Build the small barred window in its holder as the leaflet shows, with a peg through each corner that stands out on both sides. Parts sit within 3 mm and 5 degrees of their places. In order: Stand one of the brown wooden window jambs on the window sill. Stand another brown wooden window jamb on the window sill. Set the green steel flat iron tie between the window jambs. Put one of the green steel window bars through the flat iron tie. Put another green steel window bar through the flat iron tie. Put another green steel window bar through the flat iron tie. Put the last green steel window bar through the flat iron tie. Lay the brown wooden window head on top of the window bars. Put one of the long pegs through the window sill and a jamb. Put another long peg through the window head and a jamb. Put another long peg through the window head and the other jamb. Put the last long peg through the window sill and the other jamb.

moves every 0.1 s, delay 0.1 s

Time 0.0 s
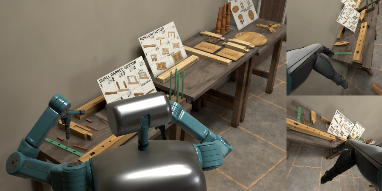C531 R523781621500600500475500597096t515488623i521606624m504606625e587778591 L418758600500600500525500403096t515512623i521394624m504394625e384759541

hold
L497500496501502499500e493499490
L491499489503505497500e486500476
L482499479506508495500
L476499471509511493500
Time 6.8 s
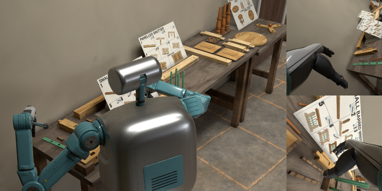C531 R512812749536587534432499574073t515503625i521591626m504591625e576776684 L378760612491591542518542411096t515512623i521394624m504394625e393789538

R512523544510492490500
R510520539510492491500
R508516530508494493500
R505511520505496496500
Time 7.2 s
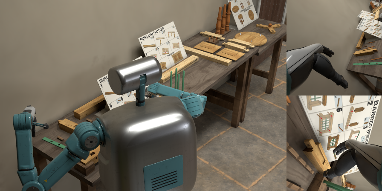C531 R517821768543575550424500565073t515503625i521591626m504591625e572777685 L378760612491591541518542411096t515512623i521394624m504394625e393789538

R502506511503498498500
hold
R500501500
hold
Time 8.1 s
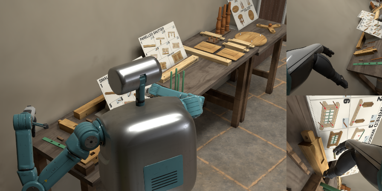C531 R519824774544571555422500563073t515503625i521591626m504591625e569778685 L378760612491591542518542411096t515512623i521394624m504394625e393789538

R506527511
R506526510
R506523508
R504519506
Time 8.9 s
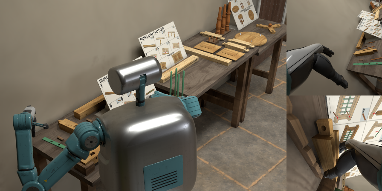C531 R522840780544571556421500562074t513502624i521591626m504591625e561782684 L378760612491591542518542411096t515512623i521394624m504394625e393789538

hold
Rt504502500
hold
Rt503506500i500496500m500495500
hold
Rt503507501i500496500m500495500
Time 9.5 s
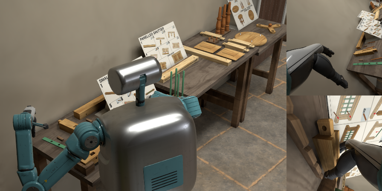C531 R522841780544570555422501562071t512503624i521589626m504588625e560782684 L378760612491591542518542411096t515512623i521394624m504394625e393789538

Rt503507501i500496500m500495500
Rt501505500i500496500m500495500
Rt500504500i500496500m500495500
Rt500504500i500496500m500495500
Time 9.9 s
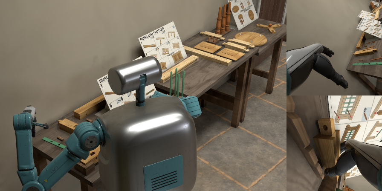C531 R522841780544571555422500562058t515510624i521584626m504582625e560782684 L378760612491591542518542411096t515512623i521394624m504394625e393789538

Rt500504500i500495500m500495500
Rt500504500i500495500m500500499
Rt500499500i500500499m500499500
Rt501511499i500494499m500496499
Rt502522496i500486498m500491498
Rt502531493i499480497m500488497
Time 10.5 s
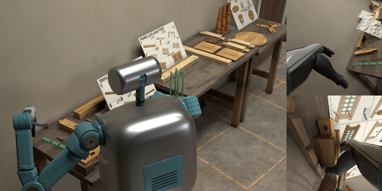C531 R522841780544571556421500562051t515514624i521580625m504580625e560782684 L378760612491591542518542411096t515512623i521394624m504394625e393789538

R500500500
Rt502530493i499479496m500487497
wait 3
R499489500
R498477499
R496467496500499501500e519487505
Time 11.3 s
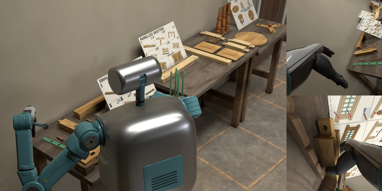C531 R522840780544571555422500562049t516515624i521578625m504579625e561782684 L378760612491591541518542411096t515512623i521394624m504394625e393789538

R493466490499499504500
R487468478497498509500
R480470466496498514500
R477472459495498517500
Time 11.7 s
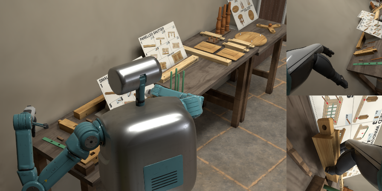C531 R519827776539574555421496561049t516515625i521578625m504578625e570777685 L378760612491591542518542411096t515512623i521394624m504394625e393789538

R475473457495497518500
R475474457495497518500
R475474457495497518500
R475474457494498518500t500531492
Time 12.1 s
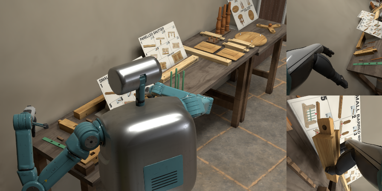C531 R509817758517585551421481558049t516514625i521578625m504578625e581777681 L378760612491591542518542411096t515512623i521394624m504394625e393789538

R474475457493497517500e511499494
R474477457492497516500e508499496
R473478457492497516500e505502496
R473481456491497515500
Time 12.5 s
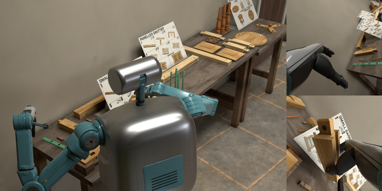C531 R498807740494590543425468558049t515514624i521578625m504578625e586777678 L378760612491591542518542411096t515512623i521394624m504394625e393789538

R473482456490496514500
R472484456488495512500
R471485456487495512500
R471486456487495511500
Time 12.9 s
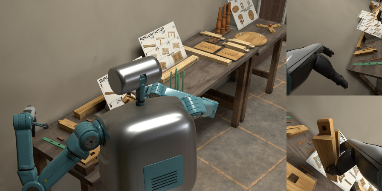C531 R486800721474592529429462559049t514514624i521578625m504578625e585780677 L378760612491591542518542411096t515512623i521394624m504394625e393789538

R472488456486495511500
R472489456486495510500
R471490456486495508500
R470492456486495507500e474511501
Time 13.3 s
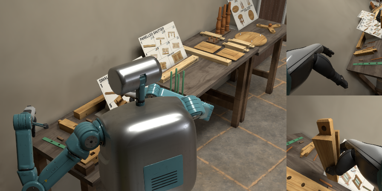C531 R473795702459591508430463562049t514514624i521578625m504578625e579785677 L378760612491591541518542411096t515512623i521394624m504394625e393789538

R470494456485496506500e472512501
R470496456484496504500e468513499
R469498456484495503500e465513497
R468500455484495501500e463512495
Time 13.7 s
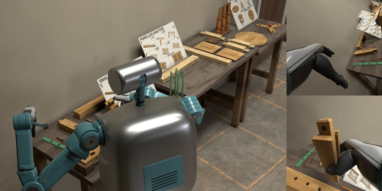C531 R461792683452586486429471565049t513514624i521578625m504578625e567791677 L378760612491591541518542411096t515512623i521394624m504394625e393789538

R469502456484495500500t504531493m501488498e462511493
R469502456484495500500e462511490
R469502457484496500500e464510488
R472503460485496500500
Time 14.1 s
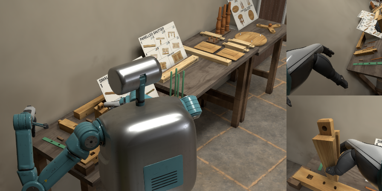C531 R447793663453580463425485564049t514514624i521578625m504579625e552796674 L378760612491591541518542411096t515512623i521394624m504394625e393789538

R476502466487496500500
R483501476491497500500
R489500485494499500500
R495500492
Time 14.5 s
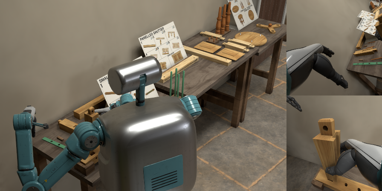C531 R437794648456572447421498562049t514514624i521578625m504578626e540799668 L378760612491591541518542411096t515512623i521394624m504394625e393789538

hold
R500499500
hold
hold
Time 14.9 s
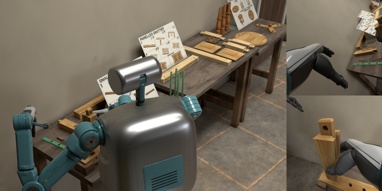C531 R436794646456571445421499562049t514514624i521578625m504578626e539799667 L378760612491591541518542411096t515512623i521394624m504394625e393789538

Rt505532492i500481496m500488497
hold
hold
hold
hold
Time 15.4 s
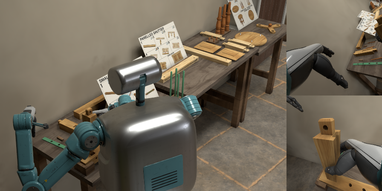C531 R436794646456571445421499562049t515514624i521578625m504578626e539799667 L378760612491591542518542411096t515512623i521394624m504394625e393789538

hold
R501502499
R501505499500500499500
R501506498
R500505498
